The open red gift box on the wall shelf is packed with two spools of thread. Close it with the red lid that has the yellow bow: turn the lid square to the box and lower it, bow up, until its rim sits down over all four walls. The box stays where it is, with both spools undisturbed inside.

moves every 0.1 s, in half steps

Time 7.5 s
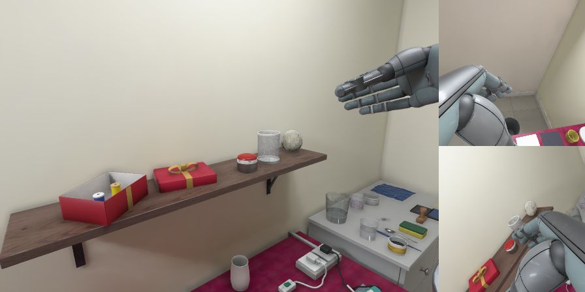C514 R557507365415535540544504590114t518487647i525624648m505625649r485625645l467623622e658519356 L444532170464576554576490564114t518513647i525376648m505376649r485375645l467377622e511528087

R502500501 L502498501
Rm500498500
Ri497500500m500477498r500488501l500497501
Ri495500500m500448482r500451492l502474508
Ri494500499m502437454r502431465l507437495 L503498500
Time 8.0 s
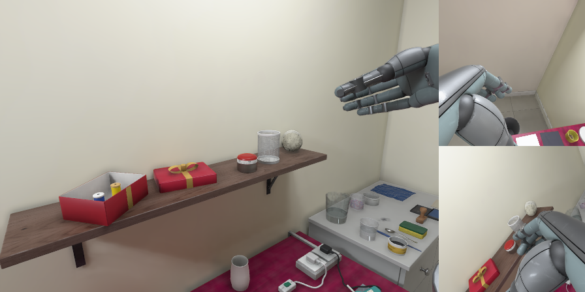C514 R557507365415535540544504590097t518487647i521623648m504582637r485588641l468604629e658519356 L444532170464576555576490564114t518513647i525376648m505376649r485375645l467377622e512528087

Rm503456450r503443437l509430461
Ri498502499m502483466r503475446l506457446
Rl501490459
Rm500499493l500501485
Ri499500500m500500495l500501494
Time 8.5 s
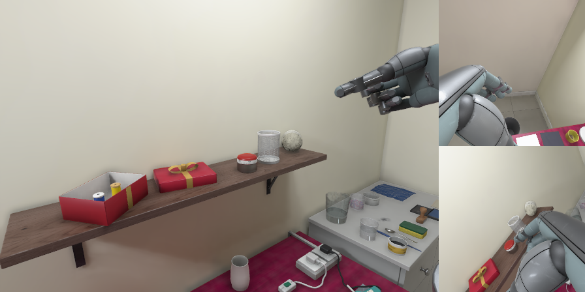C514 R557507365415535540544504590081t518487647i518621649m507552591r488547579l474546574e658519356 L444532170464576554576490564114t518513647i525376648m505376649r485375645l467377622e512528087

R490498502498496499500t500503501i500496500
R471498505498488496500t500507501i500493500r500501500
R444498509495476493500t500510501i500491500
R416500512493466489500t500510500i500491500
R391502518490458487500t500510500i500490500
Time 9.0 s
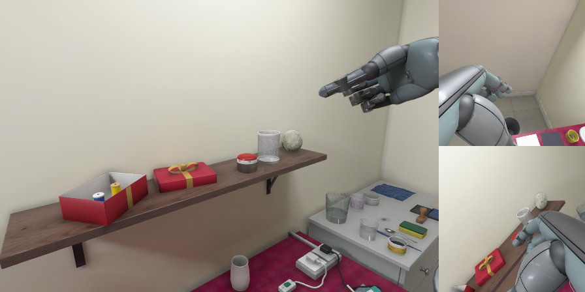C514 R547507366412540527532505595063t518499648i518608649m507552589r488548579l474546572e652518364 L445532170464576555576490564114t518513647i525376648m505376649r485375645l467377622e512528087

R376504521488452486500t500510500i500490500
R367506522488450486500t500511500i500490500
R363508523487450487500t500511500i500490500
R364510529489452488500t500510500i500489500
R367510534489456491500t500510500i500489500
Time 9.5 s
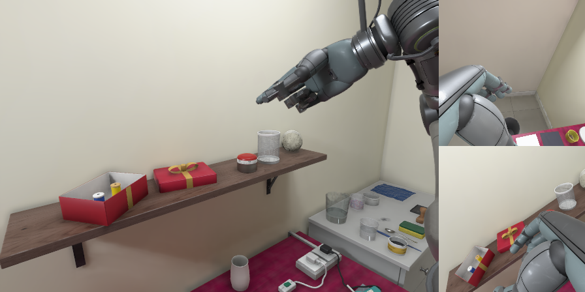C514 R519509369414550492498512599038t518516648i518591649m507552589r488548579l474546572e628521388 L444532170464576554576490564114t518513647i525376648m505376649r485375645l467377622e512528087

R373512547492460494500t500510500i500495500
R378516559494466495500t500510500i500495500e376566585
R392518567497472497500t500500499l501500499e402560565 Le497502500
R408520573498480499500t500504499i500490499m500500498r500500498l501500498e448534533
R427520575501486498500t500501500i500498500m500500499r500500499l501500500e468528521
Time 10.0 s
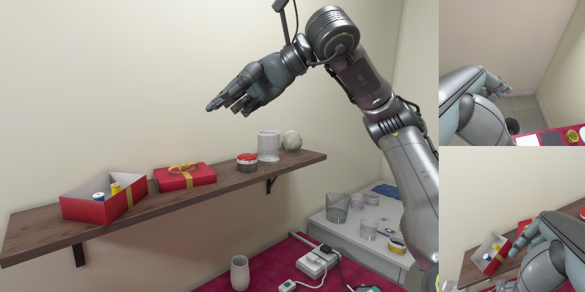C514 R495514381420553471476517596024t518525647i518581649m507552587r488548578l475546570e607531402 L444532171464576554576490564114t518513647i525376648m505376649r485375645l467377622e511528087

R440522580504490501500t500504500m500500501e479522514
R443526593507492501500t500501500i499500500m500500501r500500501e470534522 Le503500500
R445534607510496500500t500506499i500492498m500500498r500500499l500500498e476534517
R449540618511498499500t500501500i500501500m500500501r500500501l499500500e475538518 Le503500500
R458546623513500497500m500500501l500500501e483532515
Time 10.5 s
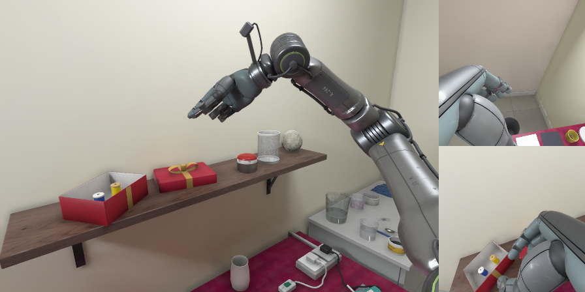C514 R483520401423556469471513595019t518529647i518581649m507552588r488548578l474546570e602537406 L444532170464576555576490564114t518513647i525376648m505376649r485375645l467377622e512528087

R465550623514502496500r500500501l500500501e483534515 Le496502499
R475556621515504494500e490532512
R480562617515504494500e490536512 Le493504499
R485570614515504494500e491536511
R489576609513504493500e489544514 Le510494500
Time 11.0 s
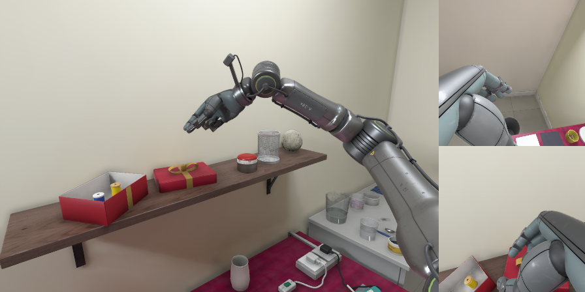C514 R477534426425561474472505596022t518528648i518583649m507552588r488548579l474546571e599544409 L444532170464576554576490564114t518513647i525376648m505376649r485375645l467377622e511528087

R494582606513504493500
R497588600512504492500
R497588587509504492500
R498582573506502492500
R502568555505502494500
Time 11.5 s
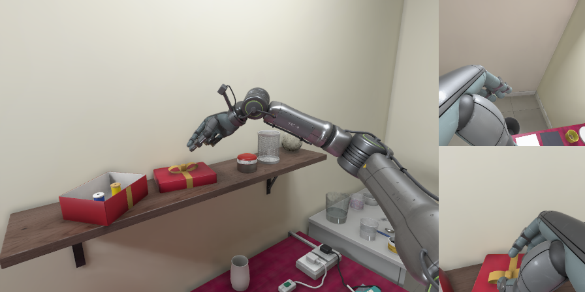C514 R475552445429567479473501596022t518528648i518583649m507552588r488548579l474546571e597553411 L444532171464576554576490564114t518513647i525376648m505376649r485375645l467377622e511528087

R503550538
R505530522
hold
R504502501501502498500
hold
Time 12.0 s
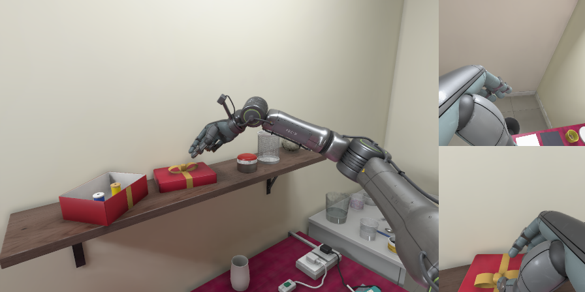C514 R476558450429568480474500596022t518528648i518583649m507552588r488548579l474546571e597557412 L444532171464576554576490564114t518513647i525376648m505376649r485375645l467377622e511528087

R503498497
hold
hold
hold
R507496495
hold
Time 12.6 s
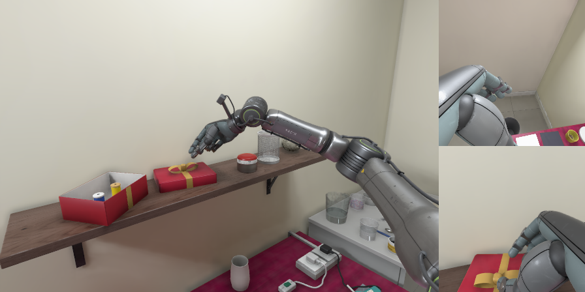C514 R476558450430568481474500597022t518528648i518583649m507552588r488548579l474546571e596557412 L444532171464576554576490564114t518513647i525376648m505376649r485375645l467377622e511528087

R507496495
hold
R504496495
hold
hold
R492502494502498501500
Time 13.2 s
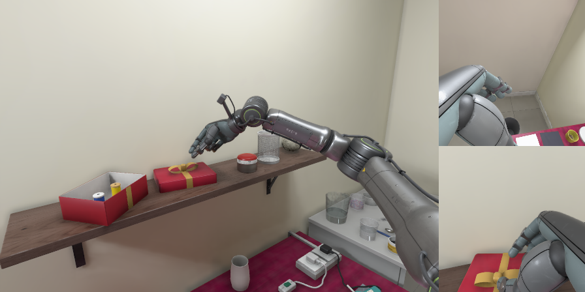C514 R476557449430568481474500597022t518528648i518583649m507552588r488548579l474546571e597556412 L444532171464576554576490564114t518513647i525376648m505376649r485375645l467377622e511528087

R480510489
R467524486502496501500
R463536486500496500500
R467542486
R479544488500498500500
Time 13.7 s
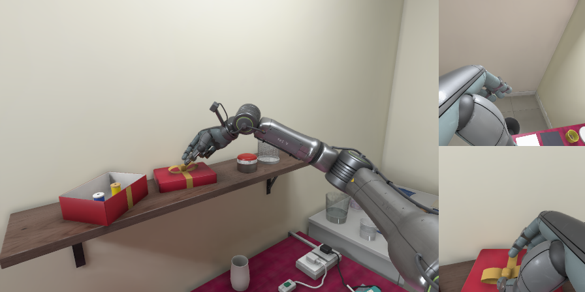C514 R469564447430568479472500596022t518528648i518583649m507552588r488548579l474546571e590566414 L444532171464576554576490564114t518513647i525376648m505376649r485375645l467377622e511528087

R489536491
R499526494
R503514497
hold
hold
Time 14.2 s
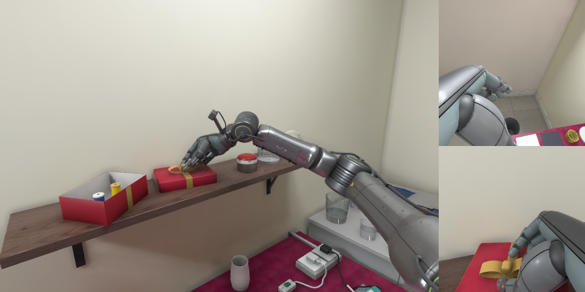C514 R468568447430568479471500596022t518528648i518583649m507552588r488548579l474546571e590569414 L444532171464576554576490564114t518513647i525376648m505376649r485375645l467377622e511528087

hold
hold
hold
Rt500503500i500497500
Rt500505500i500495500
R503498497
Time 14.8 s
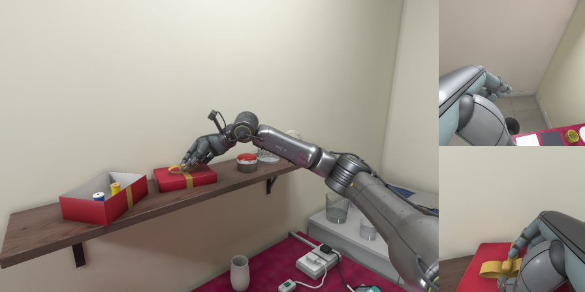C514 R468568447430568479471500596018t518531648i518581649m507552588r488548579l474546571e590569414 L444532171464576554576490564114t518513647i525376648m505376649r485375645l467377622e511528087

Rt500504500i500495500
Rt500503500i500495500
Rt500503500i500495500
Rt500503500i500494500
Rt499503500i500494500
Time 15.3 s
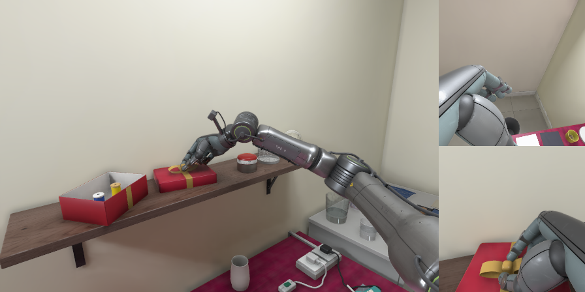C514 R468568447430568479471500596009t518536648i519573650m507552588r488548579l474546571e590569414 L444532171464576554576490564114t518513647i525376648m505376649r485375645l467377622e511528087

Rt499503500i500494500
Rt500504500i501494500
Rt501503499i501496498r500500499
Rt501509497i502490496m500500497r500500497l501501497
Rt501515495i502485494m500500496r500500496
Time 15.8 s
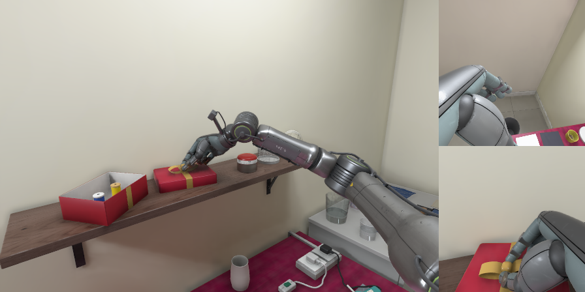C514 R468568447430568479471500596005t518537648i519569649m507552588r488548578l474547570e590569414 L444532171464576554576490564114t518513647i525376648m505376649r485375645l467377622e511528087

Rt501516495m500500496l501501497
Ri502485495m500500496r500500496l501501497
Rm500500496
Rm500500496r500500497l500500497
Rm500500496r500501497l500500497
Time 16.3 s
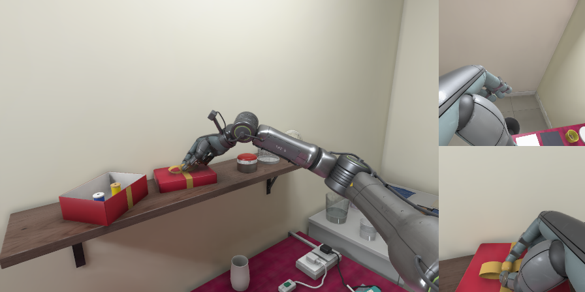C514 R468568447430568479471500596004t518538647i519568649m508552581r488548572l475548565e590569414 L444532171464576554576490564114t518513647i525376648m505376649r485375645l467377622e511528087

hold
Rm500500497r500501497l500501497
R504494495m500500497r499501497
R506484492
R510470488m500501498r499501498l500501499
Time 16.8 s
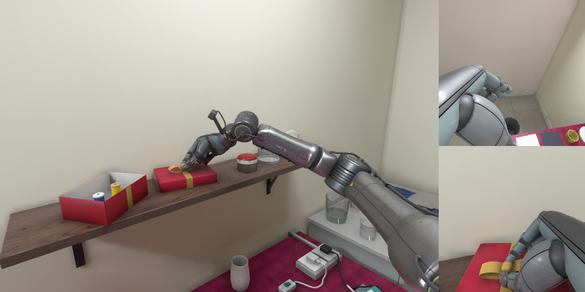C514 R468567447430568479471500596004t518538647i519568649m508552576r488549568l474549561e590569414 L444532171464576554576490564114t518513647i525376648m505376649r485375645l467377622e511528087

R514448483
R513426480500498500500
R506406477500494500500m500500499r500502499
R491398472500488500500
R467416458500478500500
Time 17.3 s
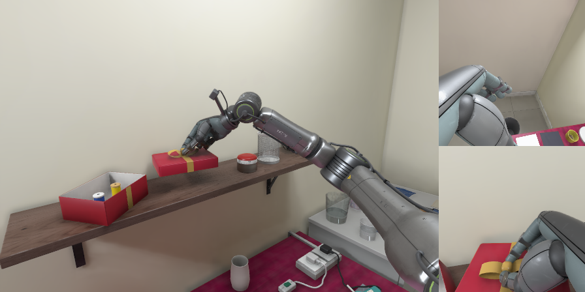C514 R469552442431568476468500595005t518538647i519568649m508553575r488551566l474550561e587564414 L445532171464576554576490564114t518513647i525376648m505376649r485375645l467377622e511528087

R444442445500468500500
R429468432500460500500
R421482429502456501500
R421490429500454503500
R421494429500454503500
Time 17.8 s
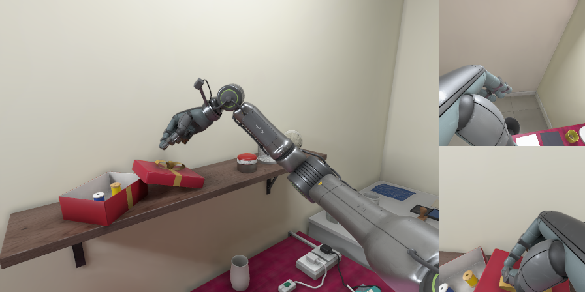C514 R454546429440568458442500582000t519546645i520560647m508553574r488551566l474550561e564570413 L444532171464576554576490564114t518513647i525376648m505376649r485375645l467377622e511528087

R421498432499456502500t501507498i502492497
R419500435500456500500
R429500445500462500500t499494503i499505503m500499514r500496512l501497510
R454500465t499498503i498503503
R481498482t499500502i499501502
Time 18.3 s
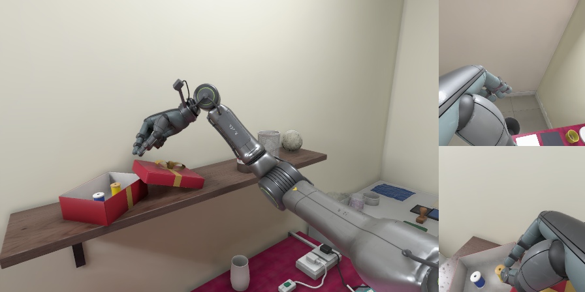C514 R440547417453568444423500564000t518543648i519564650m508552587r488547577l475547570e542572408 L444532171464576554576490564114t518513647i525376648m505376649r485375645l467377622e511528087

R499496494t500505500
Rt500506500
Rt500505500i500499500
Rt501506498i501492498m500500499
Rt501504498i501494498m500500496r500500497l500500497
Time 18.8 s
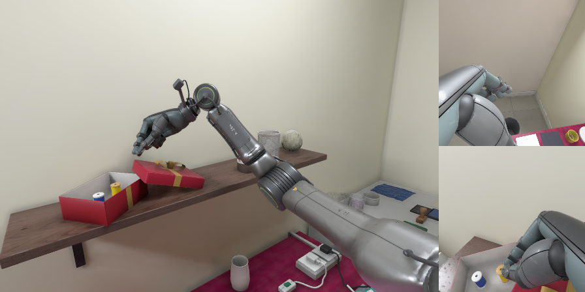C514 R441546417453568444423500564000t518547648i520561649m508552588r488547578l475547570e541572408 L444532171464576554576490564114t518513647i525376648m505376649r485375645l467377622e511528087

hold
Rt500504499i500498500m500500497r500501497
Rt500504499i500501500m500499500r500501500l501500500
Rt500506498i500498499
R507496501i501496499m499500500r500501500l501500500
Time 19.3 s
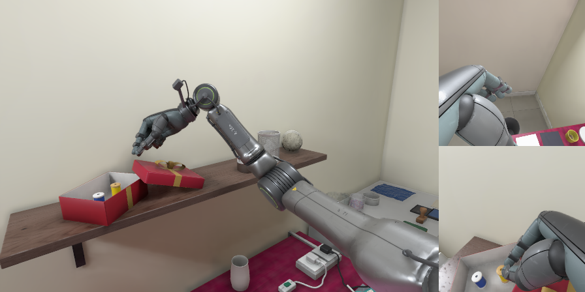C514 R440546417453568444423500564000t518548648i520562649m508552585r488548576l475547568e541572408 L444532171464576554576490564114t518513647i525376648m505376649r485375645l467377622e511528087

R518494509496506505500t500498499i500502500m499500500
R535492520492512509500t500487501i499513501m500500502r500500502l500500502
R558494536486522514500t500481500i498520500m500500504
R578498550482528519500i498523500r500500502l500500502
R583508554478530521500i499511499r500500502l500500501
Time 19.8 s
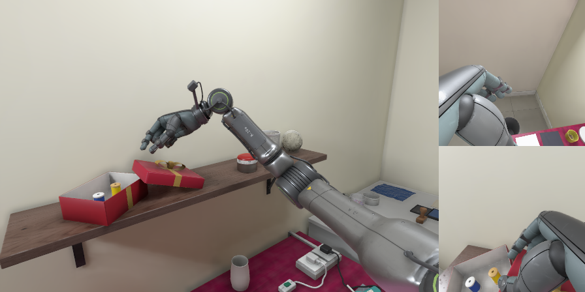C514 R449545424441560446432499573020t518530648i518583650m507552588r488548578l475547570e555573412 L444532171464576555576490564114t518513647i525376648m505376649r485375645l467377622e511528087

R576518549481528521500t500497500
R569524542482526519500
R561530536485524516500
R555534531486522514500
R550534527487520513500
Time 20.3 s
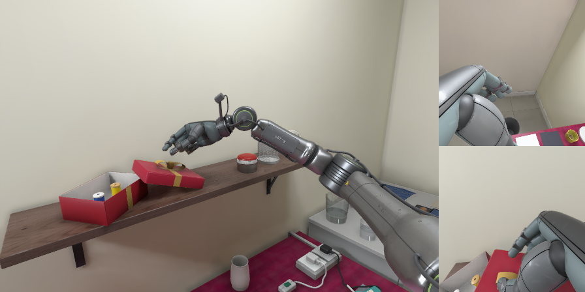C514 R461551433425545451446501584022t518528648i518583649m507552588r488548579l474547571e586569414 L444532171464576555576490564114t518513647i525376648m505376649r485375645l467377622e511529087

R541530523488516511500
R532524515491512508500
R519514508
hold
hold
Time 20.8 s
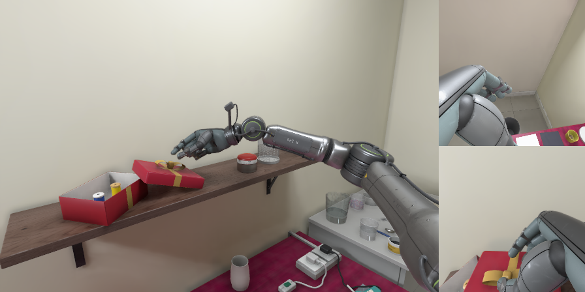C514 R465555436420539454451503587022t518528648i518583649m507552588r488548579l474547571e599560412 L444532171464576554576490564114t518513647i525376648m505376649r485375645l467377622e511529087

hold
hold
R495504491
R486514486
R478528482
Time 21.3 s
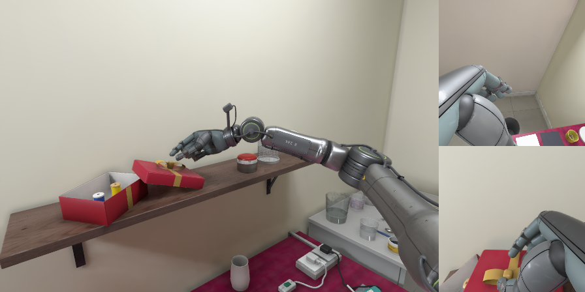C514 R464556435420539454452503587022t518528648i518583649m507552588r488548579l474547571e598562412 L445532171464576554576490564114t518513647i525376648m505376649r485375645l467377622e511528087

R478536482
R483534486
R490526490
hold
hold
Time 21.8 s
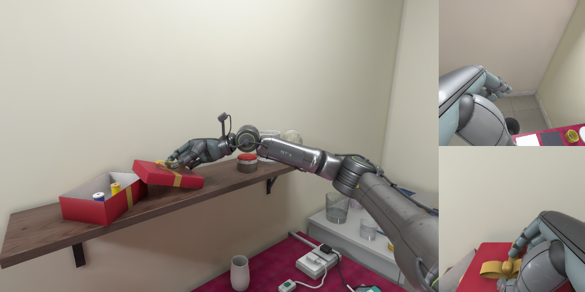C514 R461562433420539454452503587022t518528648i518583649m507552588r488548579l474547571e595570413 L444532171464576554576490564114t518513647i525376648m505376649r485375645l467377622e511528087

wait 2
R503498497
hold
Rt500504500i499496500
Rt500505500i499495500
Rt500505500i500494500
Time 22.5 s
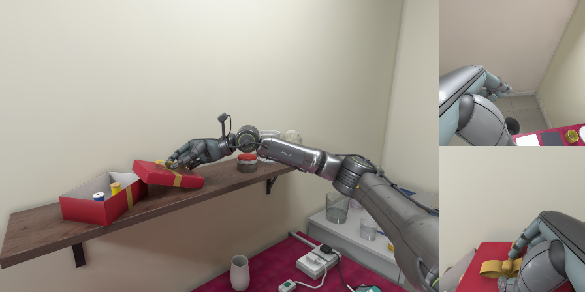C514 R461562433420539454451503587018t518531648i518580650m507552588r488548579l474547571e595570413 L444532171464576554576490564114t518513647i525376648m505376649r485375645l467377622e511528087

Rt500504500i500494500
Rt500503500i501494500
Rt500503500i501494500
Rt500504500i501494500
Rt500504500i500494500
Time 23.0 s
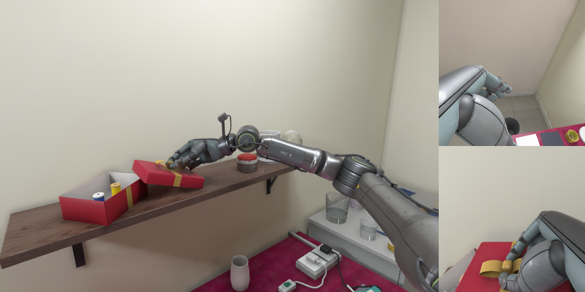C514 R461562433420539454451503587008t518536648i519571650m507552588r488548579l474547571e595570413 L444532171464576554576490564114t518513647i525376648m505376649r485375645l467377622e511528087

Rt500504500i500494500
Rt500502499i500495498
Rt501509497i502490496m500500497r500500497l501500498
Rt502515495i503485494m500500496l501500497
Rt502517495i503485494r500500496
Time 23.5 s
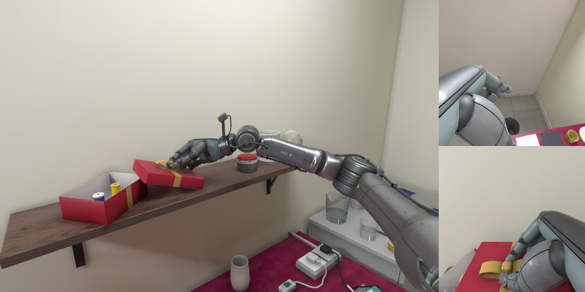C514 R461562433420539454451503587005t518537648i519568649m507552586r488548577l475547569e595570413 L444532171464576554576490564114t518513647i525376648m505376649r485375645l467377622e511528087

Rm500500496r500500497l501501497
Rm500500496r500500497l501501497
Rm500500496r500500497l500501497
Rm500500496r500501497l500500497
Rm500500496r500501497l500500497
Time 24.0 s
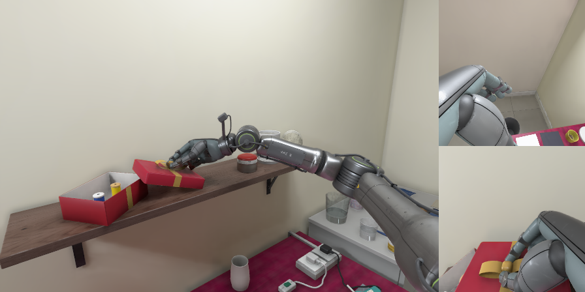C514 R461562433420539454451503587004t518538648i520568649m507552580r488548572l475548564e595570413 L444532171464576554576490564114t518513647i525376648m505376649r485375645l467377622e511528087

R503496497501500498500
R503486497503500497500m500500497r500501497l500501498
R503474497505500494500
R501460496507500488500m500501498r499501498
R498450493511498483500r499501498l500501499
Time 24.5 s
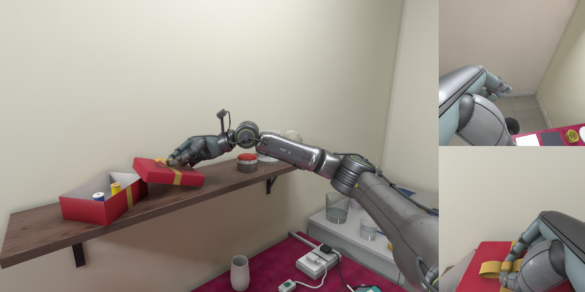C514 R461559433422543455452503587005t518538648i520568649m507553576r488550568l474549561e593569413 L444532171464576554576490564114t518513647i525376648m505376649r485375645l467377622e511528087

R490444487513494477500
R481444482514490476500
R470448473514484476500
R458454466516478477500
R447462457513472480500
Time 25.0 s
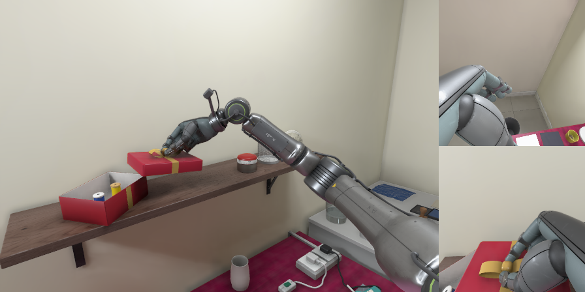C514 R457550430433559455445503584005t518538648i520568649m507553575r488550567l474550560e573572414 L444532171464576554576490564114t518513647i525376648m505376649r485375645l467377622e511528087

R436470449513466484500
R430480444509462489500
R425486440507458495500
R424492441505458497500
R421496442504458498500
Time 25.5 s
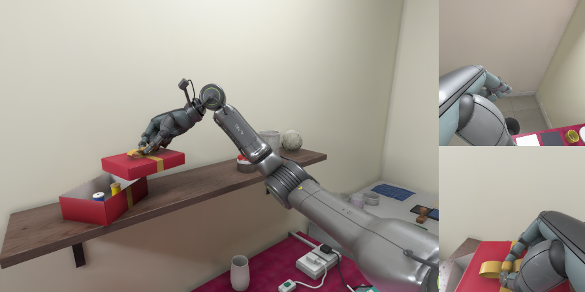C514 R443546419452567443425503566005t518538648i520568649m507553575r488550567l474550560e544572409 L444532171464576554576490564114t518513647i525376648m505376649r485375645l467377622e511528087

R421502442504458498500
R420506443503458500500
R425508447502462501500
R433510456502466501500
R445510466502472501500
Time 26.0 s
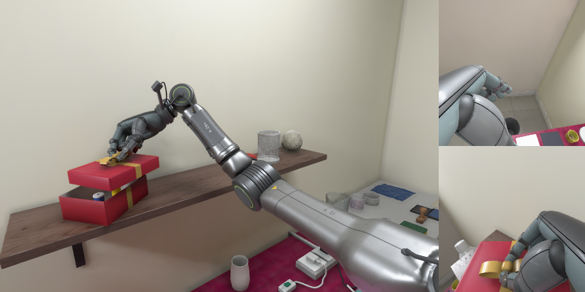C514 R427548408471568433409503542005t518538648i520568649m507553575r488550567l474550560e522567399 L444532171464576554576490564114t518513647i525376648m505376649r485375645l467377622e511528087

R459512477500480500500
R473510486500488500500
hold
hold
R503500500
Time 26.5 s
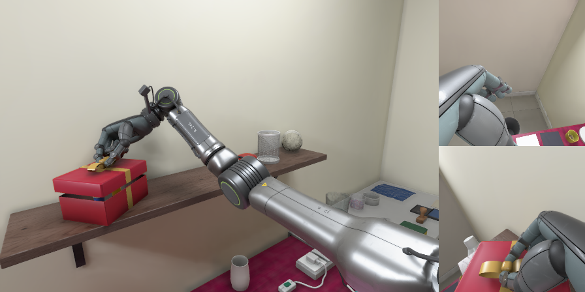C514 R421550405478568431406503533005t518538648i520568649m507553575r488550567l474550560e515562394 L444532171464576554576490564114t518513647i525376648m505376649r485375645l467377622e511528087

hold
hold
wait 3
R504500498501498498500
R504504498
R504506498
